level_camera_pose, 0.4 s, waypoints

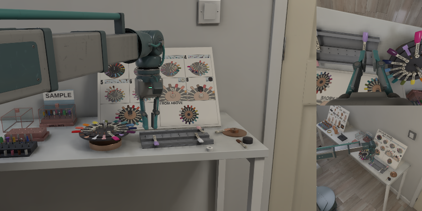R -28 257 790, 0 100 -2, -95 0 -30, 13. Base. Camera 323, 0 25 97, 100 1 0
R493564448500600498405500470013 B500500500

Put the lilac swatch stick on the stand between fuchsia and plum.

R496574448500600500401500486013
